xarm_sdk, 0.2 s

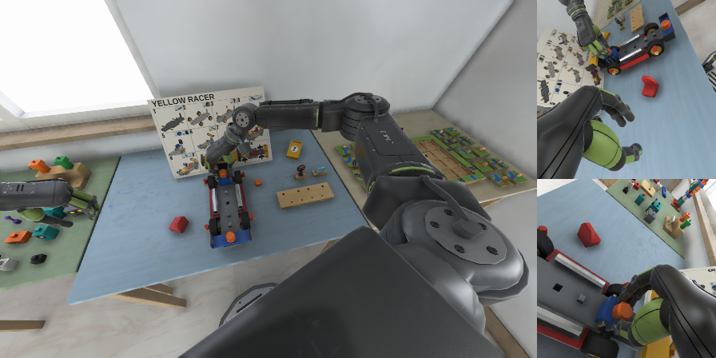R 522 -123 106, 0 0 -100, 35 94 -1, 21, tips 15 30 124, 23 65 125, 6 67 125, -9 40 60, -21 40 54. L 504 252 179, 0 1 -100, -2 100 1, 33, tips 16 -23 124, 24 -70 126, 6 -71 125, -10 -41 66, -21 -39 59. Base. Camera 87 -39 588, 53 -33 -78, -53 -85 0
right.set_servo_cartesian([522.4, -123.0, 105.7, -179.7, -0.1, 159.4])
right.set_gripper_position(186)
right.move_thumb(14.8, 30.1, 123.6)
right.move_index(23.5, 65.5, 125.1)
right.move_middle(6.1, 66.9, 125.1)
right.move_ring(-9.4, 39.9, 59.8)
right.move_little(-20.8, 39.8, 54.3)
left.set_servo_cartesian([504.0, 251.7, 178.5, 179.6, 0.1, -178.8])
left.set_gripper_position(289)
left.move_thumb(15.5, -22.9, 124.4)
left.move_index(24.0, -70.3, 125.6)
left.move_middle(5.9, -70.7, 125.5)
left.move_ring(-9.8, -40.6, 65.8)
left.move_little(-21.4, -39.3, 59.4)
base.move(0.0, 0.0, 0.0)

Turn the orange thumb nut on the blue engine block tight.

right.set_servo_cartesian([522.0, -122.7, 105.6, -180.1, -0.1, 142.4])
right.set_gripper_position(56)
right.move_thumb(16.2, 40.9, 120.6)
right.move_index(22.5, 58.7, 123.2)
right.move_middle(5.7, 60.9, 123.1)
right.move_ring(-9.5, 39.9, 57.6)
right.move_little(-20.7, 39.8, 52.8)
left.set_servo_cartesian([504.2, 251.6, 178.9, 179.6, 0.1, -178.8])
left.set_gripper_position(287)
left.move_thumb(15.6, -23.1, 124.4)
left.move_little(-20.8, -39.4, 58.8)
base.move(0.1, 0.1, 0.0)
